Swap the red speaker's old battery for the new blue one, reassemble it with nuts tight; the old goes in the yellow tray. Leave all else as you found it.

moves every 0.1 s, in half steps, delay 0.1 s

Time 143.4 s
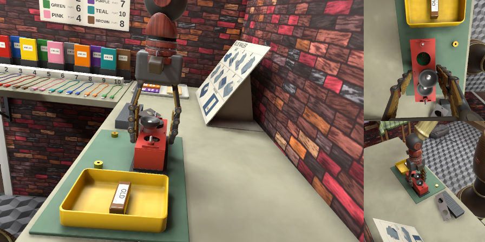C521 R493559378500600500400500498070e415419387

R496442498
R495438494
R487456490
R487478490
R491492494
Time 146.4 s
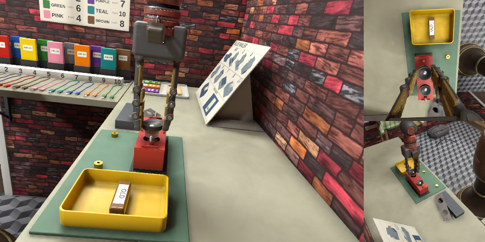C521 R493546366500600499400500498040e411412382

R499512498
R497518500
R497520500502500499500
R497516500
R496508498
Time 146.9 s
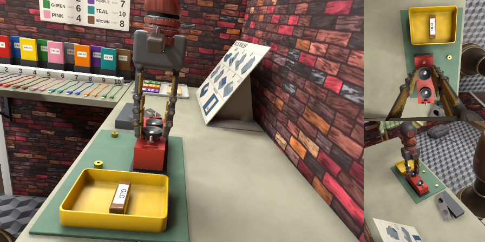C521 R493550366500600500400500498040e412415381

R496502498
hold
hold
hold
R497496500500500500516
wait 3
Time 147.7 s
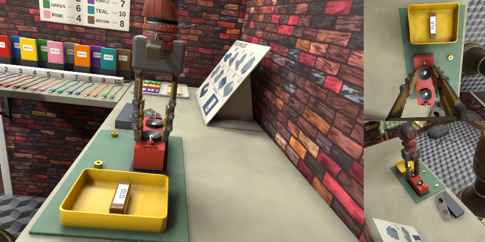C521 R493551366500600500400500498040e413416381

hold
hold
hold
hold
R499492498
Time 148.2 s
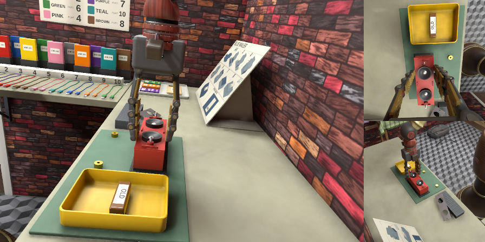C521 R493551366500600500400500498056e413416381

R498482497
R496464505
R496448518
R494450545500504503500
R492466579497510510500
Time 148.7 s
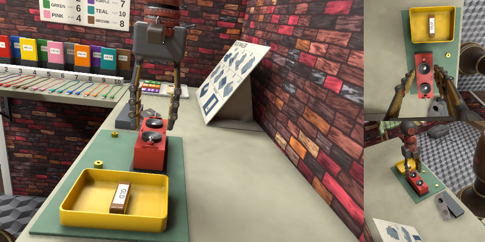C521 R493544368500600500400500498056e410412382

R489486606496516518500
R491494617496518521500
R488498617495520524500
R486496618496522525500
R484504615498522524500
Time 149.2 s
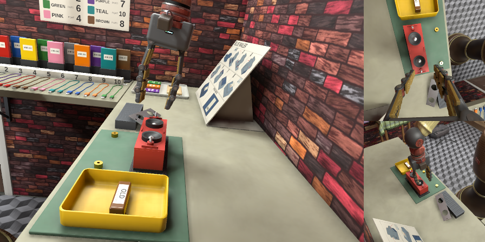C521 R491542396484599497402484513056e414413396

R481520607497520522500
R477542590497518522500
R475560569497518520500
R474564545499514516500
R477550520500508507500
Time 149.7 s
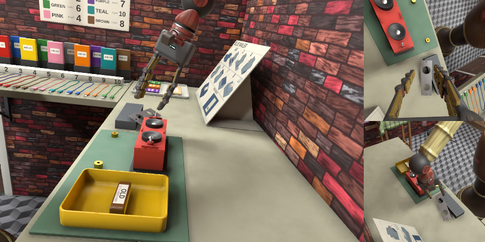C521 R486551419465594498411467531056e422426409

R482530506
R490512500
R494502499
R497498500500500500500
hold
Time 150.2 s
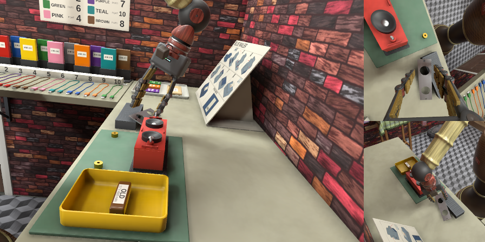C521 R484558421463593499412465532056e424431411

hold
hold
R494506499
R490514500
R486520501
R487518500500500500477
